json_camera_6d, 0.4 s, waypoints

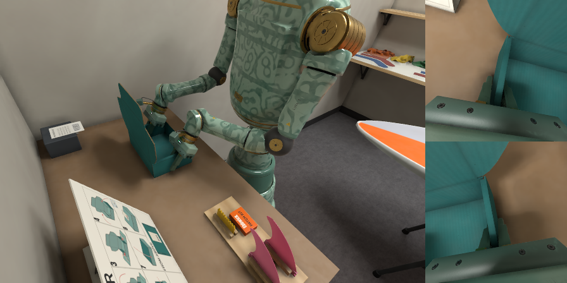R -298 -32 995, -48 83 28, -59 -55 60, 9. L -159 92 853, -51 82 27, -59 -56 58, 18. Base. Camera 1422, 8 -78 -62
{"right": {"position": [-0.298, -0.032, 0.995], "rotation": [-0.649, -0.121, -0.751, -0.589, -0.545, 0.597], "gripper": 0.009}, "left": {"position": [-0.159, 0.092, 0.853], "rotation": [-0.619, -0.138, -0.773, -0.594, -0.562, 0.576], "gripper": 0.018}, "base": [0.000, 0.000, 0.000]}

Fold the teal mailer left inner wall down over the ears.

{"right": {"position": [-0.299, -0.031, 0.995], "rotation": [-0.647, -0.121, -0.753, -0.590, -0.545, 0.595], "gripper": 0.004}, "left": {"position": [-0.155, 0.091, 0.852], "rotation": [-0.639, -0.102, -0.763, -0.607, -0.543, 0.581], "gripper": 0.018}, "base": [0.000, 0.000, 0.000]}
